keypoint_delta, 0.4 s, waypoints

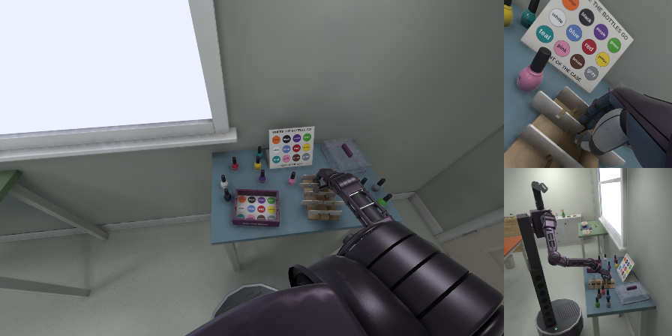R 279 678 429, 0 100 9, 3 -9 100, 15, tips 12 26 105, 19 53 106, 5 53 105, -8 33 56, -18 33 50. Base. Camera 718, 0 80 60, 100 0 0

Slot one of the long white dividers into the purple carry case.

R500503500500499510499501489t500506500i500494500m500495500r500500500l500500500
